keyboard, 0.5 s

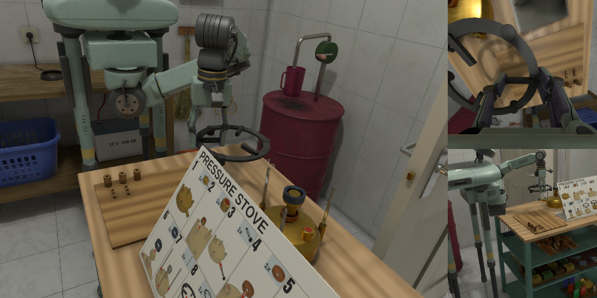R -13 351 673, -1 100 0, -98 -1 -18, 58. Base. Camera 563, 4 49 87, 100 -7 0

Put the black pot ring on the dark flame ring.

> d74 r28 s80 e3 x9
